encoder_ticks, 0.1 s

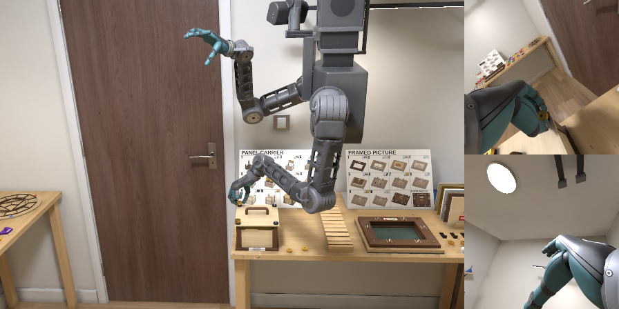R joints 61 7 -34 119 19 -56 50, 503 91 834, 53 77 -34, 48 6 88, 96, tips 15 -12 123, 21 106 124, 4 106 125, -13 107 122. L joints 2 4 -54 101 -26 -77 57, 380 -54 148, 0 -1 -100, -100 -2 0, 18, tips 16 -33 123, 24 -64 125, 6 -67 125, -10 -40 65. Torso joints 653. Base. Camera 210 1598 992, 11 -93 -35, -99 -11 -3
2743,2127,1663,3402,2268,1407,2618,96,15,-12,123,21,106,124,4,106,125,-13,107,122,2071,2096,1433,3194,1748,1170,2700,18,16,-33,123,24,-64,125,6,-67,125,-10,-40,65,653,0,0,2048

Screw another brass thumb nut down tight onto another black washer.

2741,2127,1663,3403,2266,1408,2618,96,15,-12,123,21,106,124,4,106,125,-13,107,122,2118,2182,1408,3229,1898,1264,2546,0,20,-69,105,21,-45,117,5,-48,116,-10,-40,63,654,0,0,2048
